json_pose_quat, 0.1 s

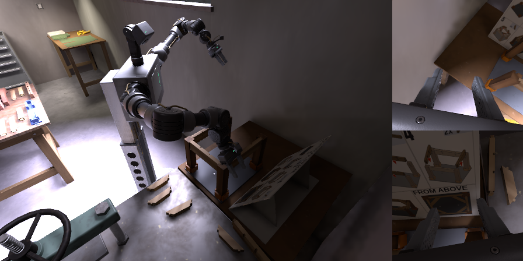R 559 -506 1092, 44 -35 -83, -67 -74 -4, 57. L 560 255 1316, 62 -29 -73, -42 -91 0, 45. Base. Camera 395 -1083 1801, -3 78 -63, 100 1 -4
{"right": {"position": [0.559, -0.506, 1.092], "rotation": [0.087, 0.890, -0.348, 0.281], "gripper": 0.057}, "left": {"position": [0.560, 0.255, 1.316], "rotation": [0.078, 0.908, -0.202, 0.359], "gripper": 0.045}, "base": [0.000, 0.000, 0.000]}

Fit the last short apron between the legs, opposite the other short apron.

{"right": {"position": [0.560, -0.509, 1.093], "rotation": [0.088, 0.890, -0.348, 0.281]}, "left": {"position": [0.562, 0.256, 1.315], "rotation": [0.078, 0.908, -0.202, 0.358]}}
